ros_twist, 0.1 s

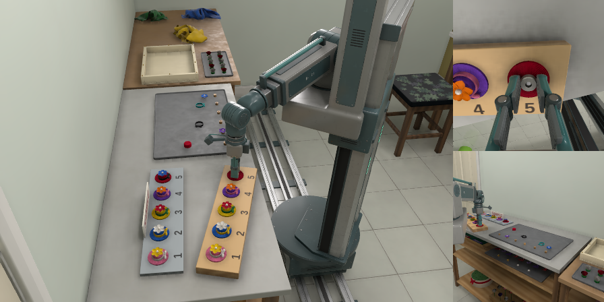R 222 447 49, 0 0 -100, 30 -95 0, 22. Base. Camera -261 1426 944, 38 -71 -59, -89 -46 0

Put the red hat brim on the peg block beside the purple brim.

twist: {linear: {x: 0.000, y: 0.000, z: 0.000}, angular: {x: 0.00, y: 0.00, z: 0.00}}
gripper: {position: 0.032}
cmd_vel: {linear: {x: 0.000, y: 0.000}, angular: {z: 0.00}}
